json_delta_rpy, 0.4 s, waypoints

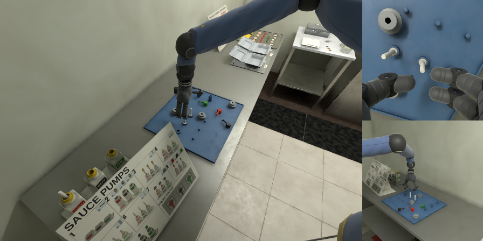R 793 -388 95, 1 1 -100, -31 95 0, 20, tips 0 -22 159, 15 20 161, -15 21 160. Base. Camera 479 161 729, 35 -58 -74, -85 -52 1

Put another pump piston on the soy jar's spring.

{"arm": {"position": {"x": 1.1, "y": 0.8, "z": -41.9}, "thumb": {"thumb_x": 0.0, "thumb_y": 0.1, "thumb_z": 0.0}, "index": {"index_x": 0.0, "index_y": 0.1, "index_z": -0.1}, "middle": {"middle_x": 0.0, "middle_y": -0.6, "middle_z": -0.1}}}
